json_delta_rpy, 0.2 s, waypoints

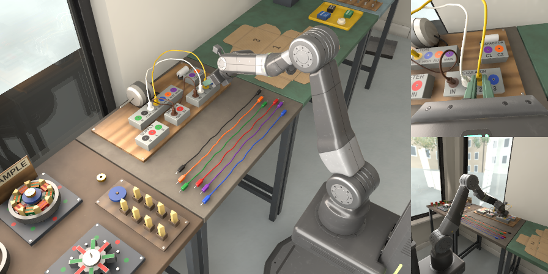R 719 -149 894, 71 0 -70, 0 -100 0, 11. Base. Camera -49 845 1839, 44 -55 -71, -80 -60 -3

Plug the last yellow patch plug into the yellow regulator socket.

{"arm": {"position": {"x": -0.1, "y": -0.4, "z": -3.9}, "rotation": {"roll": 0.0, "pitch": 0.2, "yaw": 0.0}, "grip": 0.00}}
